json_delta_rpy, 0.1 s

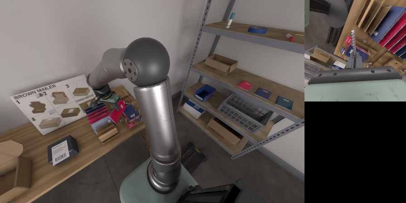R 463 31 993, -6 -17 -98, 82 55 -15, 4. Base. Camera -3 101 1490, 55 -42 -72, -60 -80 0

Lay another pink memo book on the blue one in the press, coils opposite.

{"arm": {"position": {"x": 4.8, "y": -12.2, "z": -1.2}, "rotation": {"roll": -2.4, "pitch": 2.3, "yaw": 6.7}, "grip": 0.00}}
